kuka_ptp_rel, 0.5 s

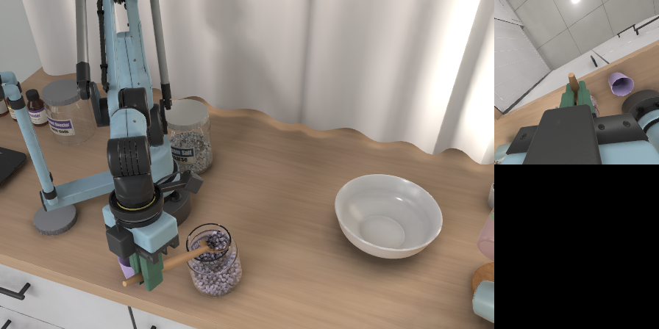R joints 14 -15 110 -1 84 49, 281 -78 153, 9 -5 -99, -89 -45 -6, 10. Camera 752 -139 769, -68 32 -66, 43 90 0

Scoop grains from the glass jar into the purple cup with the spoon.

PTP_REL {A1 8.38, A2 11.81, A3 5.42, A4 9.42, A5 9.33, A6 -7.41}
GRIP(0.0)
